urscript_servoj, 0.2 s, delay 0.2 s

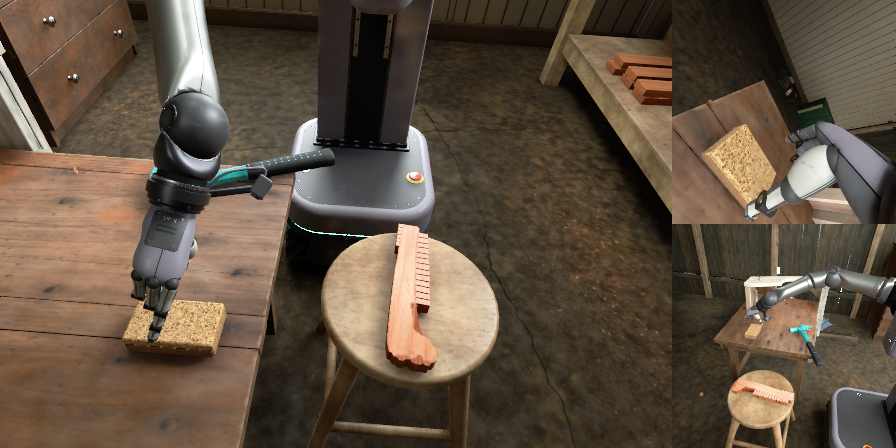R joints 96 28 53 55 73 38 -137, 699 -236 556, 5 -26 -96, 100 0 5, 61, tips 12 -11 103, 13 88 104, 5 37 62, -9 34 55. Torso joints 454. Camera 974 -41 987, -69 -1 -72, -6 100 4
servoj([1.6679, 0.4844, 0.9206, 0.9567, 1.2792, 0.6600, -2.3906])
rq_move(63)
set_thumb([0.012, -0.011, 0.103])
set_index([0.013, 0.088, 0.104])
set_middle([0.005, 0.037, 0.062])
set_ring([-0.009, 0.034, 0.055])
set_torso([0.454])

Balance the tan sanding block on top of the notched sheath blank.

servoj([1.5790, 0.4452, 0.9132, 0.8683, 1.2708, 0.5935, -2.3859])
set_thumb([0.012, -0.011, 0.104])
set_index([0.013, 0.089, 0.104])
set_middle([0.005, 0.036, 0.062])
